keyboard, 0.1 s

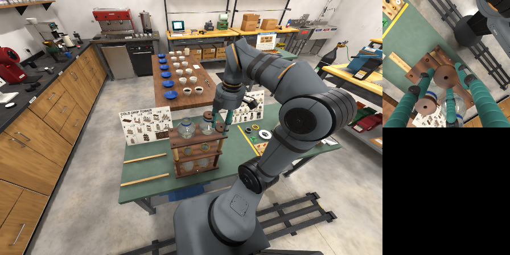R 138 426 402, 1 100 1, 22 0 -98, 56. Base. Camera 952, 0 73 68, 100 0 0

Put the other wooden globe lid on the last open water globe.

> a21 r11 w7 x9
